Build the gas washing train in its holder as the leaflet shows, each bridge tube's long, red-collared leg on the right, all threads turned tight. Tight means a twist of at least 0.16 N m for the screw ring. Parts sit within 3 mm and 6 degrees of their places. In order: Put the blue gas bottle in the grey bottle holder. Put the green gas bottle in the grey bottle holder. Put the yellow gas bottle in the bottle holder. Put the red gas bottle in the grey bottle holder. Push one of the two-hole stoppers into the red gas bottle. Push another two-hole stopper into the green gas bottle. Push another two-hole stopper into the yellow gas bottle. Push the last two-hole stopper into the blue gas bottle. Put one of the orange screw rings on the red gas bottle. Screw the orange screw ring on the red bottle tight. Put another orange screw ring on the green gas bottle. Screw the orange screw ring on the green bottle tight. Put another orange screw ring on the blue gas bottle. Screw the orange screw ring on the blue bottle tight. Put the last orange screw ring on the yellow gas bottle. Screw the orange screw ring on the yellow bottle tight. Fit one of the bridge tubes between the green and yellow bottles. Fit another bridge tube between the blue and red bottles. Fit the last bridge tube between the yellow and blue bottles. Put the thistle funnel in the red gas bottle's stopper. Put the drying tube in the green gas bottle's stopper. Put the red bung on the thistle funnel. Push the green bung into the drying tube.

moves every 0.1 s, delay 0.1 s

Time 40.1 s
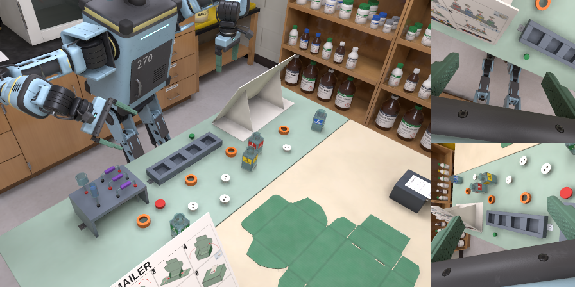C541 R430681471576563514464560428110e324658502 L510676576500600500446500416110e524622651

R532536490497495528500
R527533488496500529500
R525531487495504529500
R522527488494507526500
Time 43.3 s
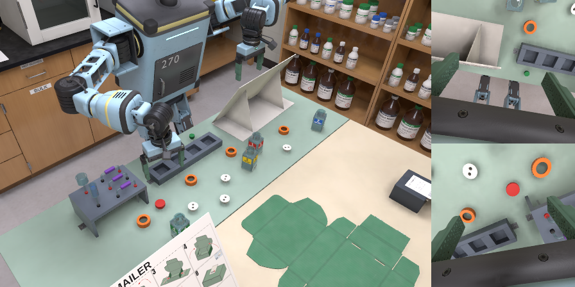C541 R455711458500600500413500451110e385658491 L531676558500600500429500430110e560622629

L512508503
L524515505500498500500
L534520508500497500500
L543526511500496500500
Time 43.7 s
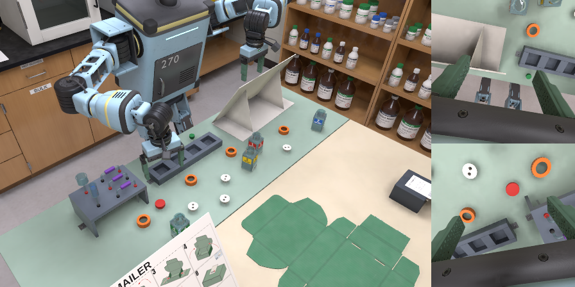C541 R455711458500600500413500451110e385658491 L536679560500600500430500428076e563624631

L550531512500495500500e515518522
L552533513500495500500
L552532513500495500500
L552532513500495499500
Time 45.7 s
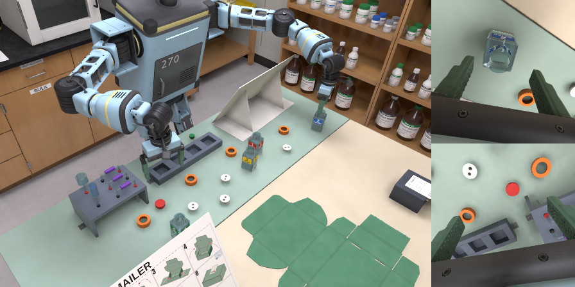C541 R455711458500600500413500451110e385658491 L619731583500600500453500412074e573659642

L502516503
L502525503
L502528502500499500500
L500526501
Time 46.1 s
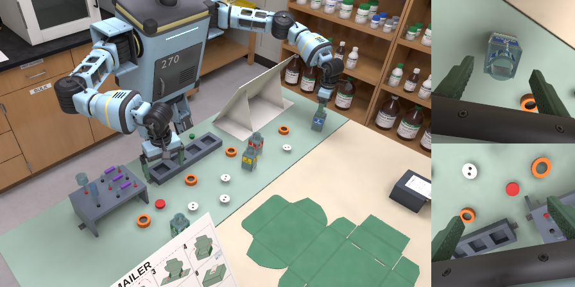C541 R455711458500600500413500451110e385658491 L620737584500600500453500412074e573662641

L500520500
L500511499
L500505500
hold
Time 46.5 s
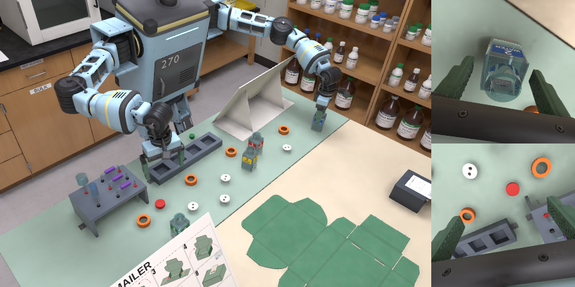C541 R455711458500600500413500451110e385658491 L620746584500600500454500411074e572667639

hold
L500500500500500500460
L500500500500500500460
L500500500500500500460
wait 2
L500499500500500500460
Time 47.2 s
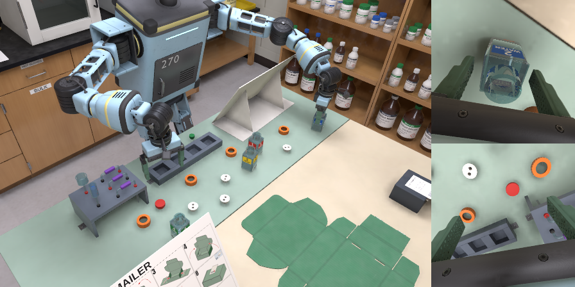C541 R455711458500600500413500451110e385658491 L620746584500600500454500411068e572667639

L500499500500500500460
L500500500500500500490
L500500500500500500490
L500500500500500500490
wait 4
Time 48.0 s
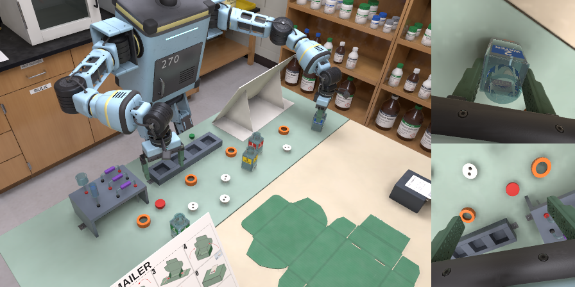C541 R455711458500600500413500451110e385658491 L620746584500600500454500411049e572667639

L499493500
L497486498
L489479493500501500500
L477477486500502501500
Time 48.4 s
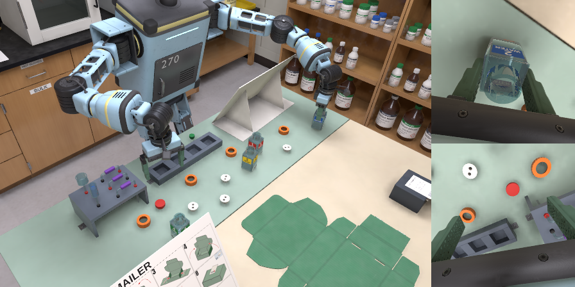C541 R455711458500600500413500451110e385658491 L619742583500600500454501411049e573665640

L464477477500503501500
L454480470500503500500e499481495
L449481468500503500500e497481489
L446480468500504501500
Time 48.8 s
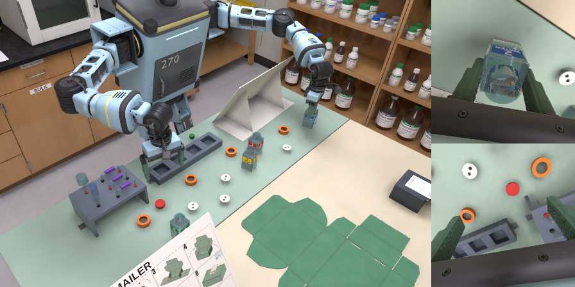C541 R455711458500600500413500451110e385658491 L603733572500600500450500413049e573658640

L445479469500504501500
L445480471500504500500
L445479473500504500500
L444480475500504501500e490485479
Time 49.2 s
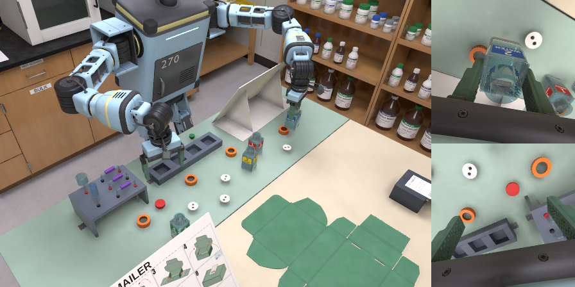C541 R455711458500600500413500451110e385658491 L580724559500600500445501416049e571652634

L443480476500503501500e488484477
L442481477500503500500e486486475
L441485479500504500500e484489474
L440490481500504501500
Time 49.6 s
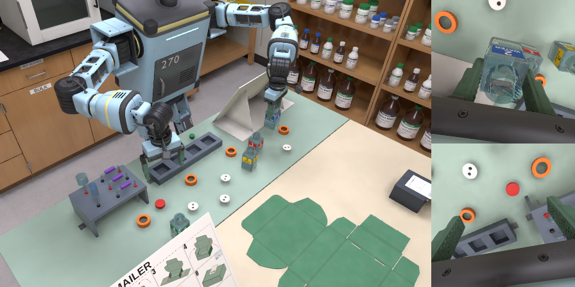C541 R455711458500600500413500451110e385658491 L555716548500600500441501419049e566645623

L438497482500504501500
L437503485500504500500
L436510488500504500500
L437514490499504501500
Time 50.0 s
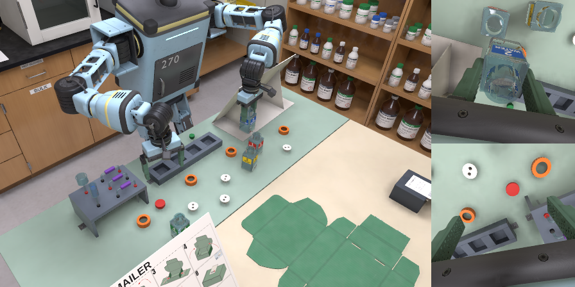C541 R455711458500600500413500451110e385658491 L529716540500600501436501423049e558644611

L438517493499504501500e472505471
L438517495500504500500
L437518497500504500500
L438519498500503501500
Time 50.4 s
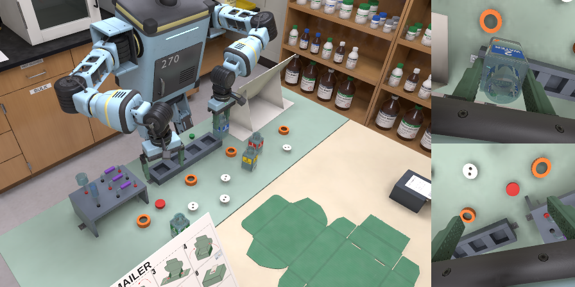C541 R455711458500600500413500451110e385657491 L502723537500600500432501427049e546646598

L445516498500503501500
L453513498500503500500
L467509499
L479506500
